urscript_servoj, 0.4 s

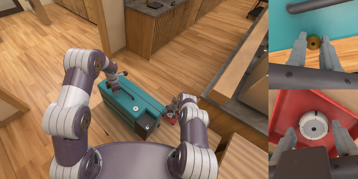R joints 17 98 14 41 1 28 -17, 490 -317 35, -1 1 -100, 0 -100 -1, 68. L joints -8 34 23 86 0 38 122, 490 127 368, 0 0 -100, -92 -40 0, 26. Torso joints 873. Base. Camera 18 -1 1040, 59 0 -80, 0 -100 0
servoj([0.2919, 1.7043, 0.2427, 0.7134, 0.0094, 0.4873, -0.2986]) # right
rq_move(70) # right
servoj([-0.1442, 0.5869, 0.4030, 1.4977, -0.0041, 0.6561, 2.1325]) # left
rq_move(184) # left
set_torso([0.873])
set_base([0.000, 0.000, 0.0000])

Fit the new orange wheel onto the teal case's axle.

servoj([0.3536, 1.3688, 0.4522, 1.0363, 0.0294, 0.2975, -0.3635]) # right
rq_move(51) # right
servoj([-0.1448, 0.5849, 0.4034, 1.4994, -0.0044, 0.6552, 2.1332]) # left
rq_move(255) # left
set_base([0.000, 0.000, 0.0003])
